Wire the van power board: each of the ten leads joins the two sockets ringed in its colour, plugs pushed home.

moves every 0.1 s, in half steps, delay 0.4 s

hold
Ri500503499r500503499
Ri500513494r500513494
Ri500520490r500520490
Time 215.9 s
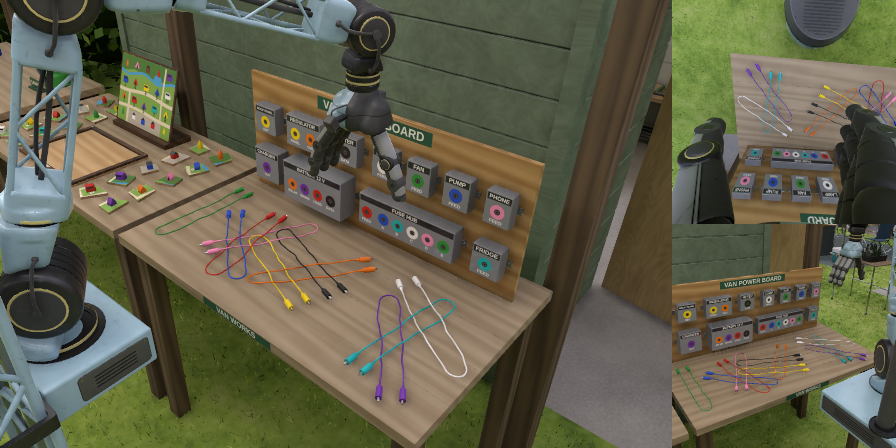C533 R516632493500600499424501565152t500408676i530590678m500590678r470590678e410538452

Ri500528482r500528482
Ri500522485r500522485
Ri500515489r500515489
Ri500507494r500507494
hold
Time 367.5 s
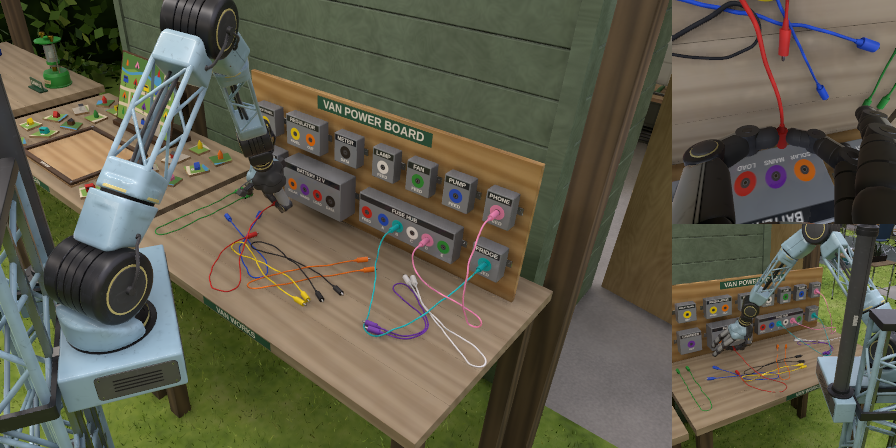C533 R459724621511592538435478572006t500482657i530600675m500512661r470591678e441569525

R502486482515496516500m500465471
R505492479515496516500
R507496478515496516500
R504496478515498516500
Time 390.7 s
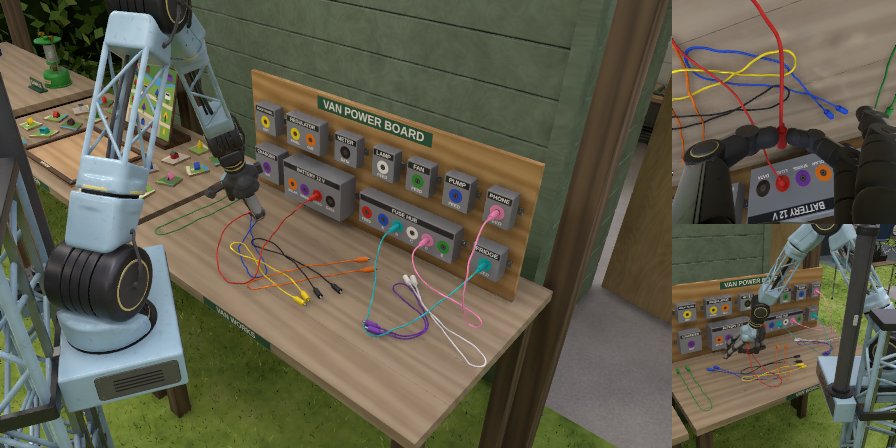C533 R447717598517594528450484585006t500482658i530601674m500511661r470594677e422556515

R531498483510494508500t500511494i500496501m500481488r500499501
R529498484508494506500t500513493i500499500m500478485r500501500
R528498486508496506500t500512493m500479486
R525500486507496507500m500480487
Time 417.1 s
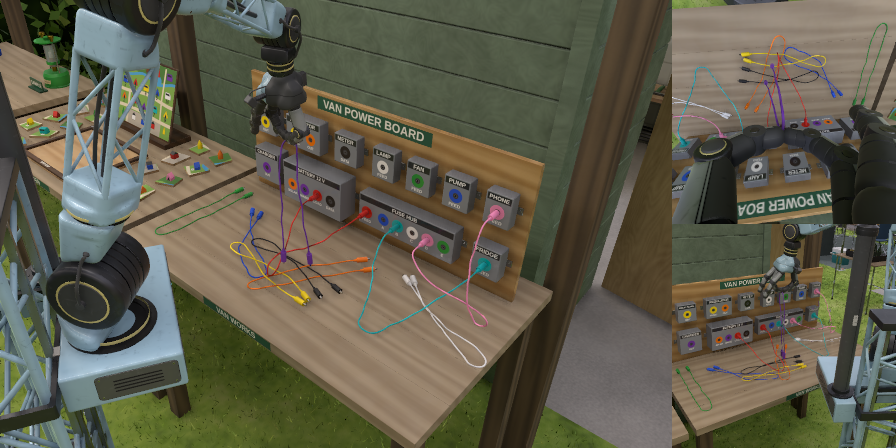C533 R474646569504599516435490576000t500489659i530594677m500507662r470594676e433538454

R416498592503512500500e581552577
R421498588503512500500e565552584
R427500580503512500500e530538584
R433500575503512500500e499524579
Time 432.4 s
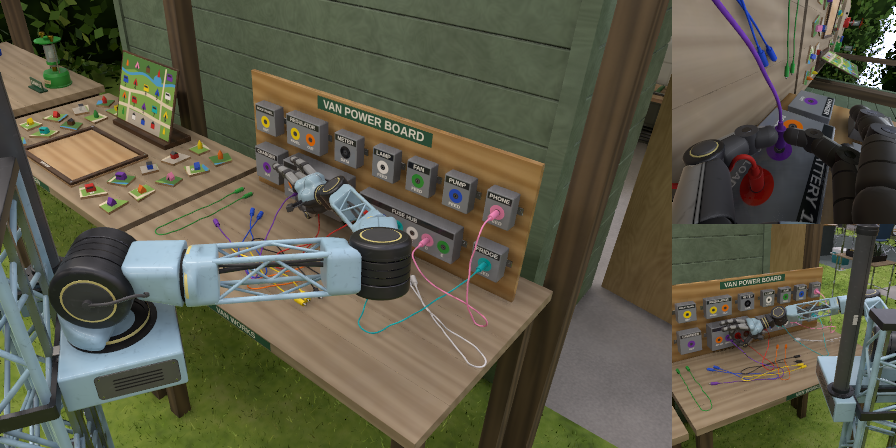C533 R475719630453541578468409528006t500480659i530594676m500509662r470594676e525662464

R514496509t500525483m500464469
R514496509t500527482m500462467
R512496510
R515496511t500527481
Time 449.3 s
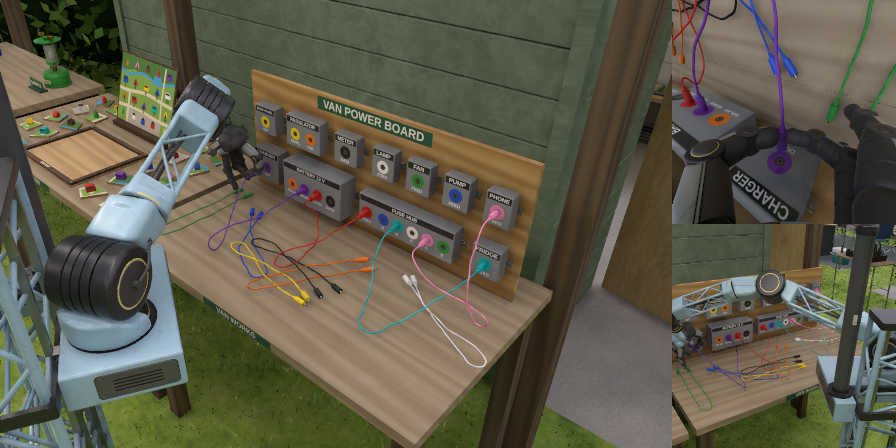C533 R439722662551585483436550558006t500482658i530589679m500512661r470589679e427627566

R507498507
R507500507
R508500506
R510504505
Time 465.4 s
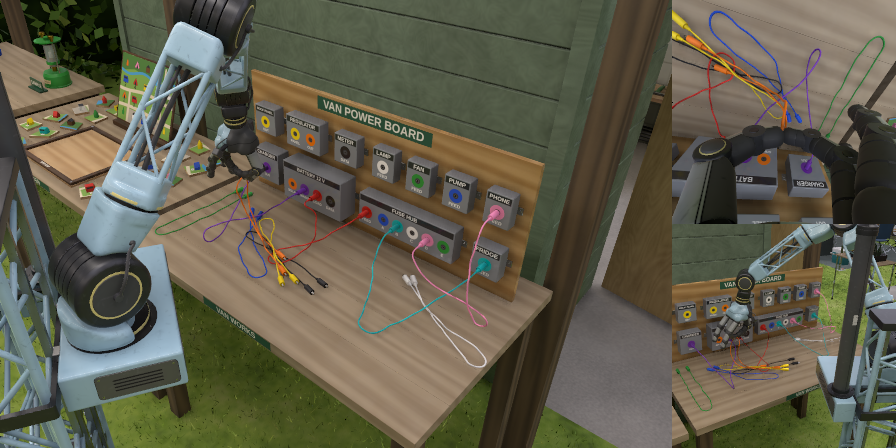C533 R440693608501599517414492550000t500489659i530593677m500507662r470592677e452558502

R551434429
R553434427e445462428
R551434429e436464436
R544428438
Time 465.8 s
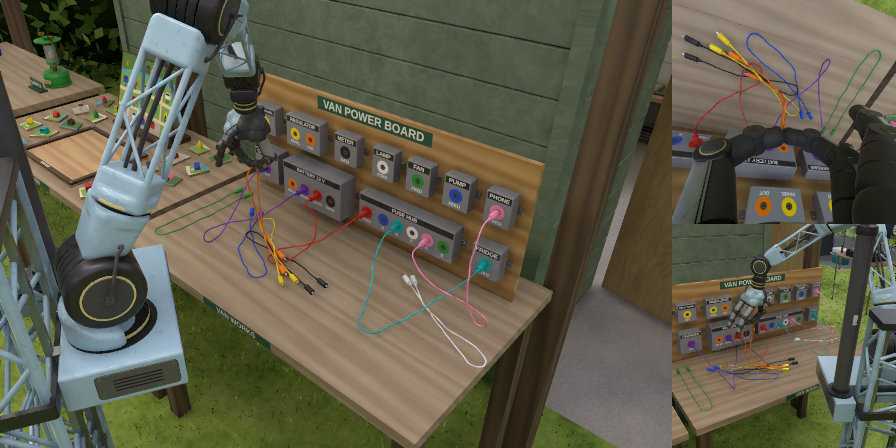C533 R450677594501599517414492550000t500489659i530594677m500507662r470594676e449549483

R538424449
R529416463
R518410478
R509414489
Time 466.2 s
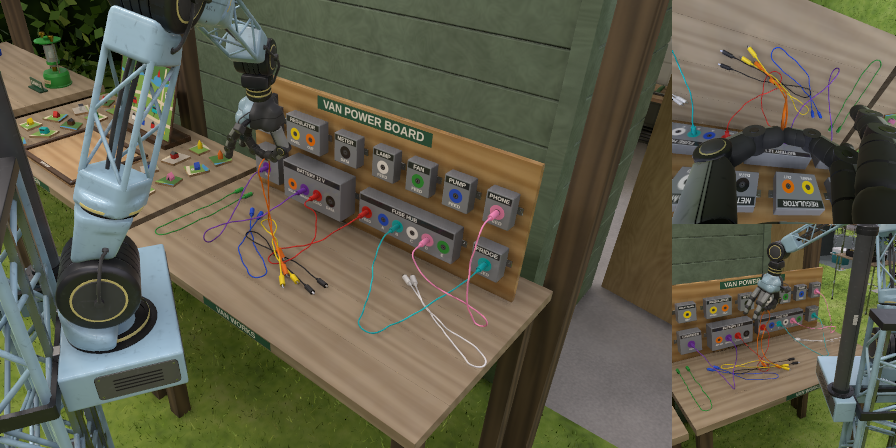C533 R461663579501599517414492550000t500489659i530595677m500507662r470594677e438541467

R503424497
R501440501
R500456500
R501474499
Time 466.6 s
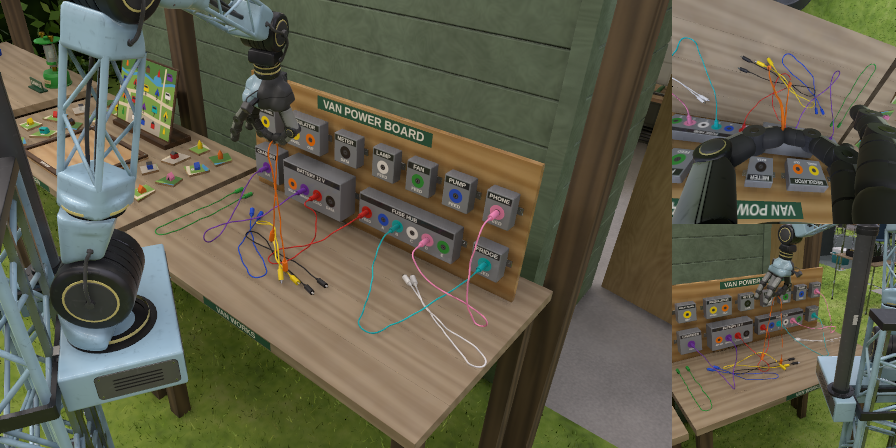C533 R467646570501599517414492550000t500489659i530595677m500507662r470594677e424536459

R500488500
hold
hold
hold
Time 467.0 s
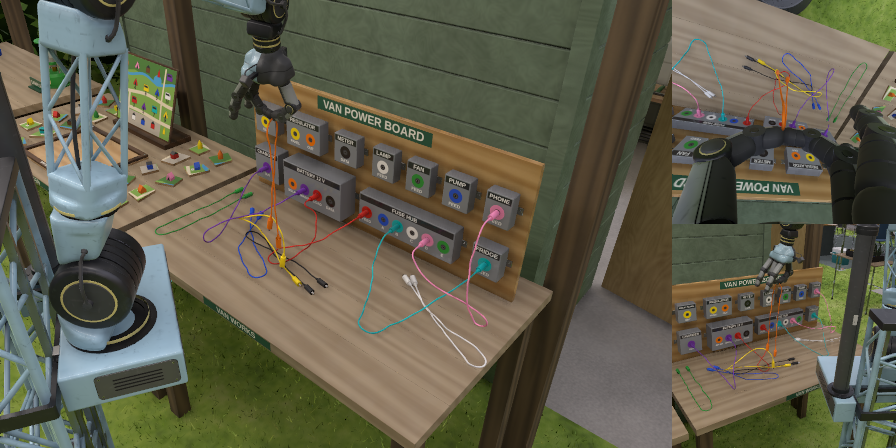C533 R467633570501599516414493550000t500489659i530595677m500507662r470594677e418535458

hold
hold
hold
hold
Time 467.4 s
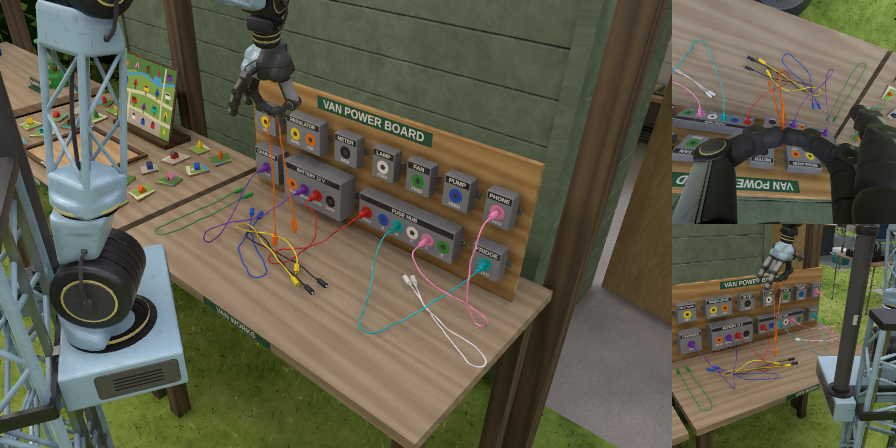C533 R467631570501599516414493550000t500489659i530595677m500507662r470594677e417535458

hold
hold
hold
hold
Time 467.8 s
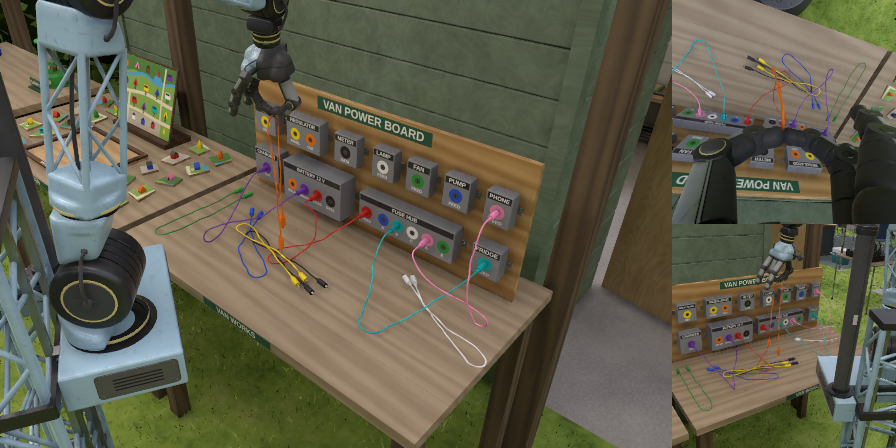C533 R467631570501599516414493550000t500489659i530595677m500507662r470594677e417535458

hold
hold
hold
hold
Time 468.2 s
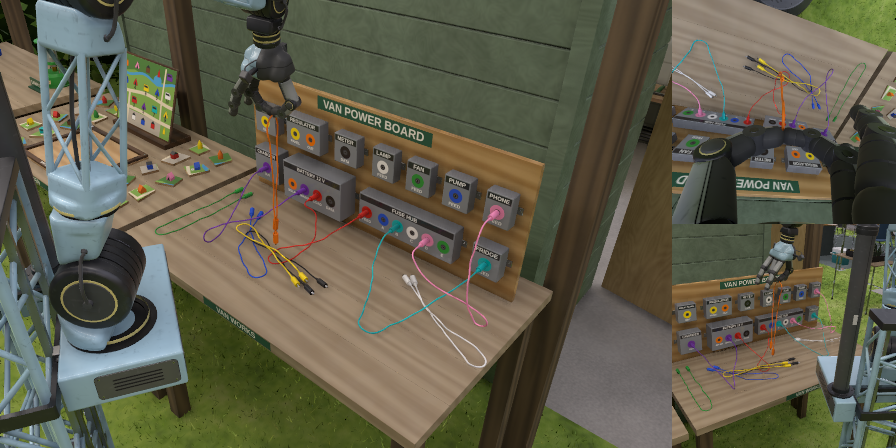C533 R467632570501599516414493550000t500489659i530595677m500507662r470594677e417535458

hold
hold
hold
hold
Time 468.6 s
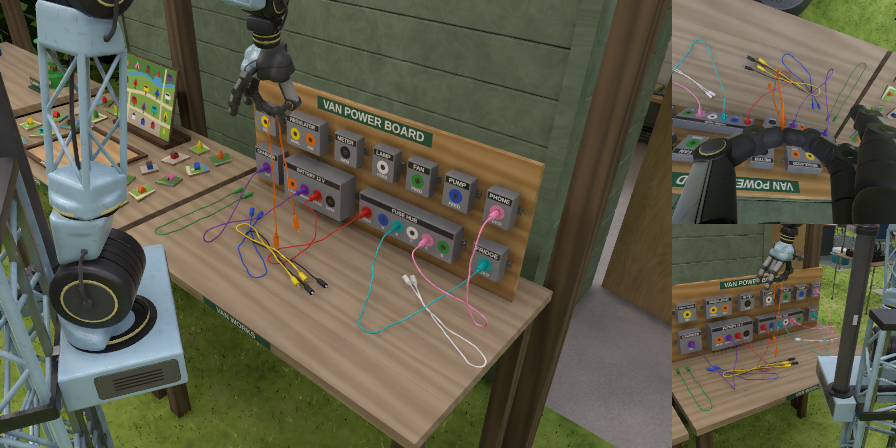C533 R467632570501599516414493550000t500489659i530595677m500507662r470594677e417535458

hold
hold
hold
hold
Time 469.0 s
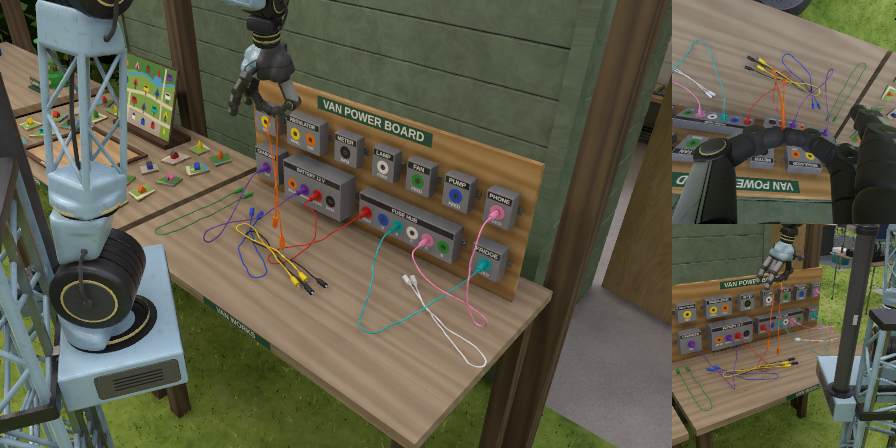C533 R467632570501599516414493550000t500489659i530595677m500507662r470594677e417535458

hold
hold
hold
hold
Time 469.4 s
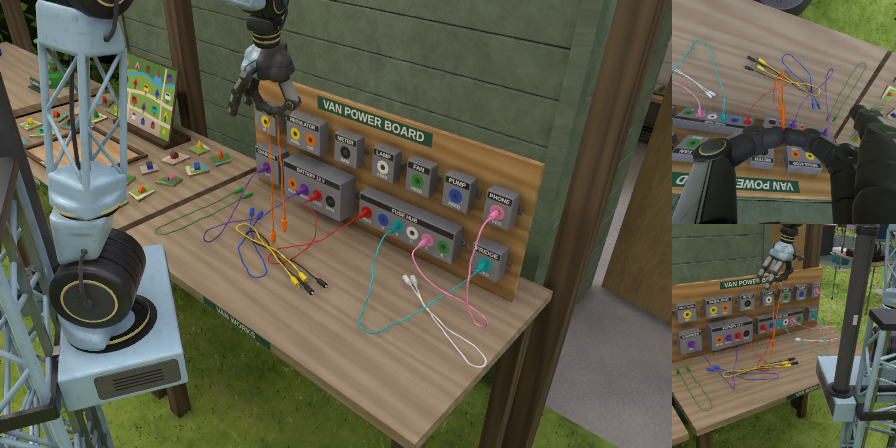C533 R467632570501599516414493550000t500489659i530595677m500507662r470594677e417535458

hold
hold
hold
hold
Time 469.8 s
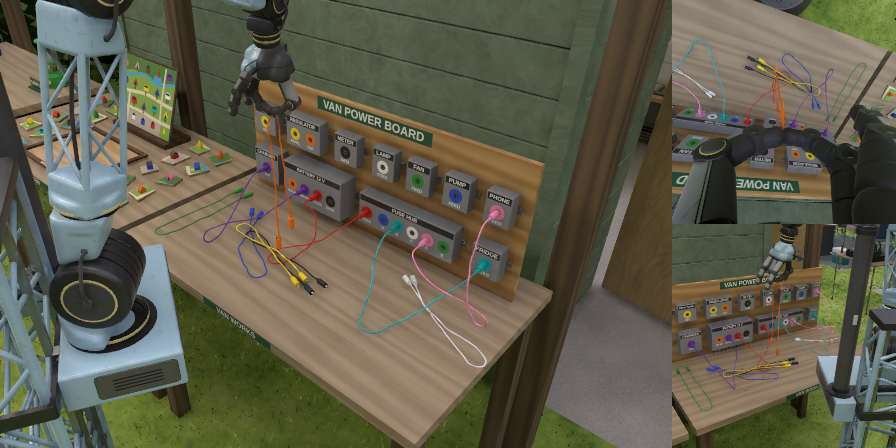C533 R467632570501599516414493550000t500489659i530595677m500507662r470594677e417535458

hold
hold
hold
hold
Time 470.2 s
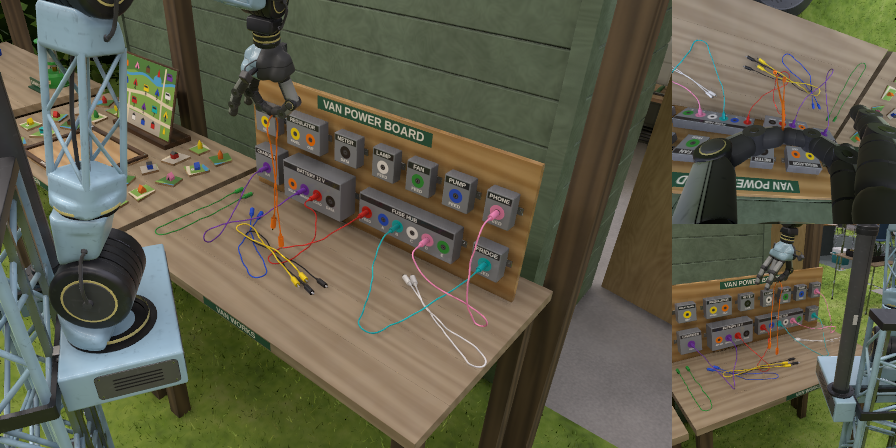C533 R467632570501599516414493550000t500489659i530595677m500507662r470594677e417535458

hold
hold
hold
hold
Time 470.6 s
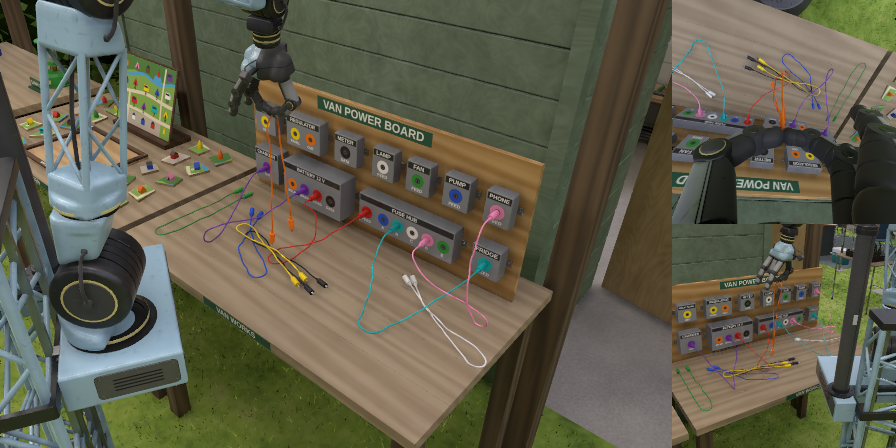C533 R467632570501599516414493550000t500489659i530595677m500507662r470594677e417535458

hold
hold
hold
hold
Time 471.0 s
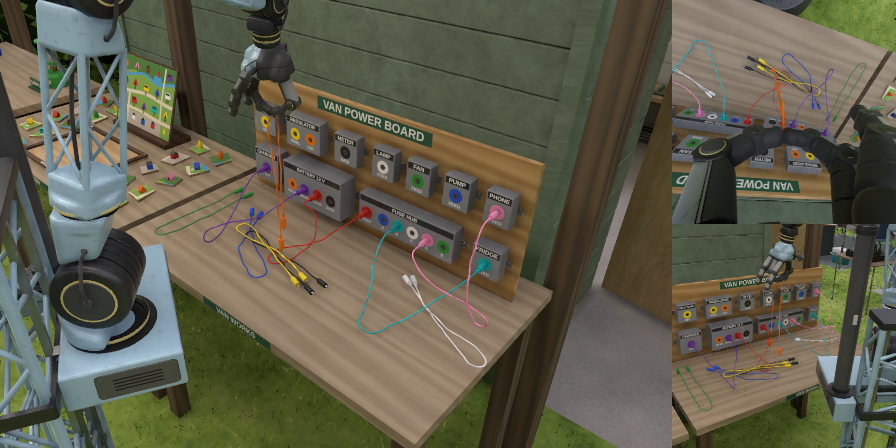C533 R467632570501599516414493550000t500489659i530595677m500507662r470594677e417535458

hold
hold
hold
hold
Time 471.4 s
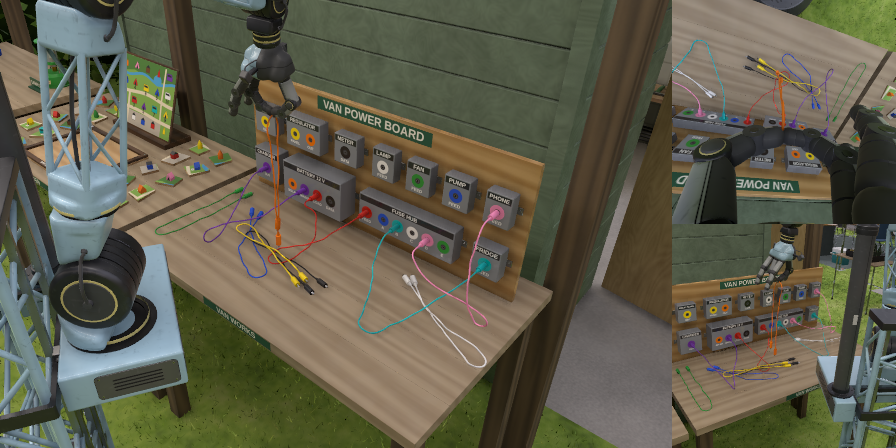C533 R467632570501599516414493550000t500489659i530595677m500507662r470594677e417535458

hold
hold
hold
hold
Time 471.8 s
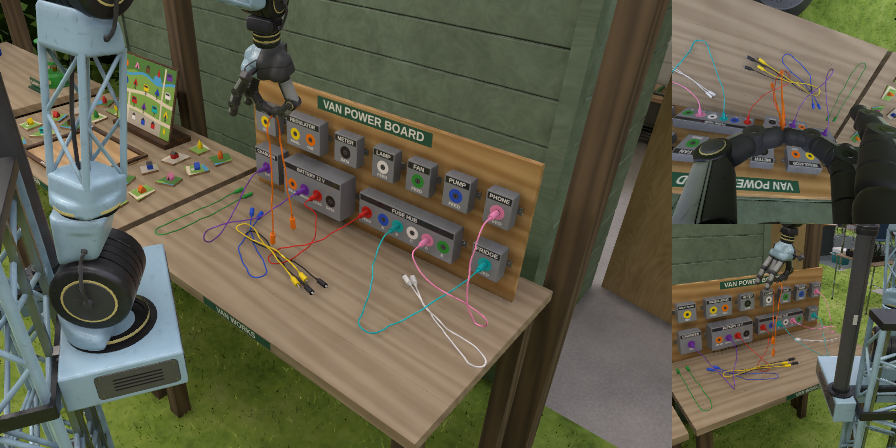C533 R467632570501599516414493550000t500489659i530595677m500507662r470594677e417535458

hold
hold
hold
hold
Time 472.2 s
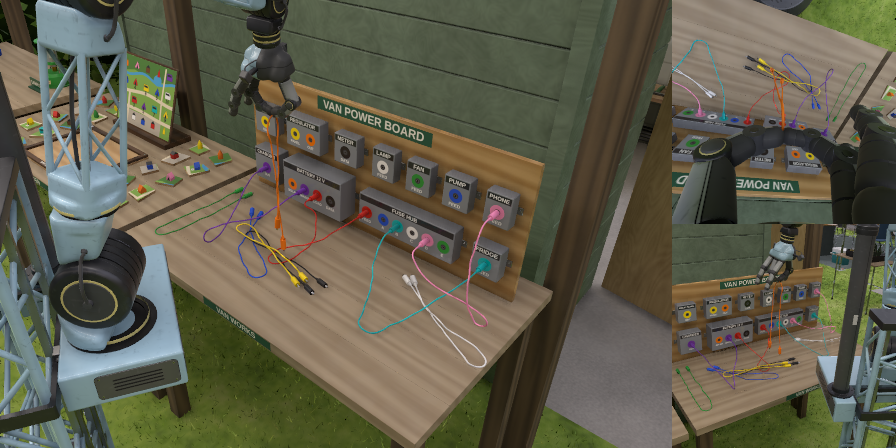C533 R467632570501599516414493550000t500489659i530595677m500507662r470594677e417535458

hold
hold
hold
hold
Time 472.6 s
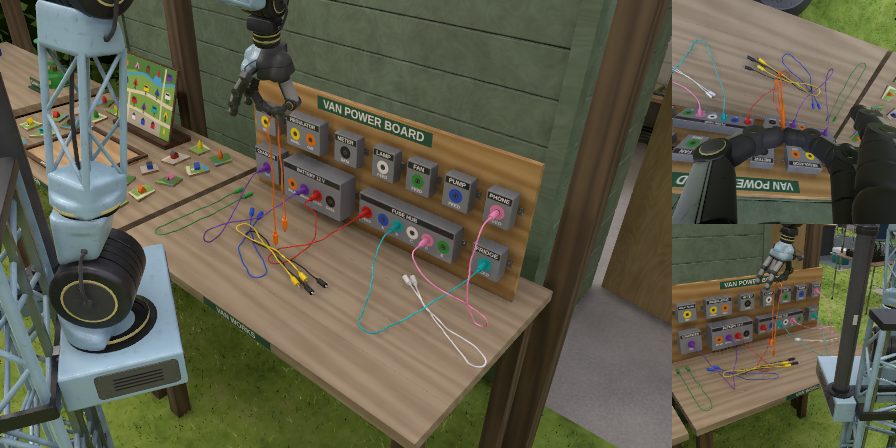C533 R467632570501599516414493550000t500489659i530595677m500507662r470594677e417535458

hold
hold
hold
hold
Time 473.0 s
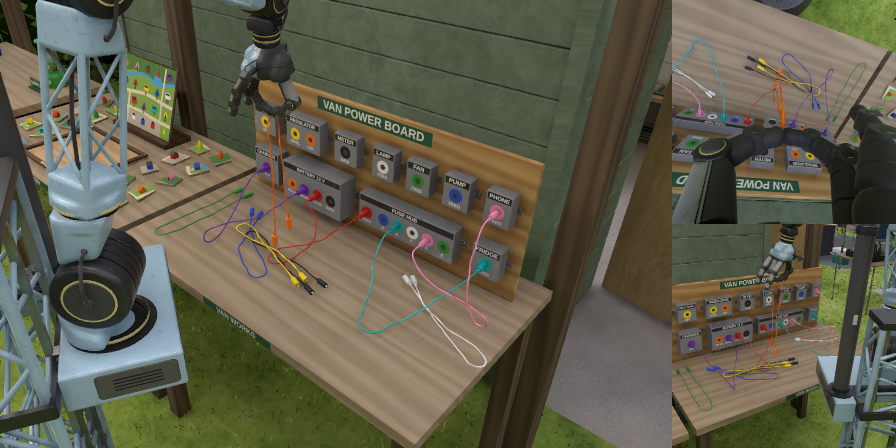C533 R467632570501599516414493550000t500489659i530595677m500507662r470594677e417535458

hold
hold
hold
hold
